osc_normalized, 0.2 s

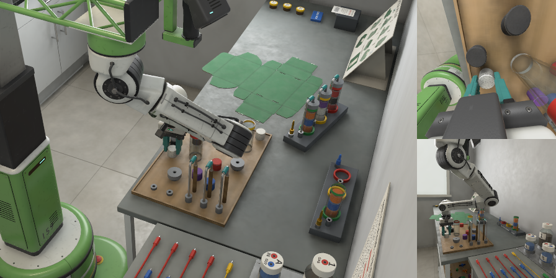R 332 324 840, 0 0 -100, 99 10 0, 35. Base. Camera 939 -976 2121, -26 71 -65, 92 38 6

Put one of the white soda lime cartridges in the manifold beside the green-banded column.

[0.001, 0.000, 0.042, 0.000, 0.000, 0.000, 0.36, 0.000, 0.000, 0.000]
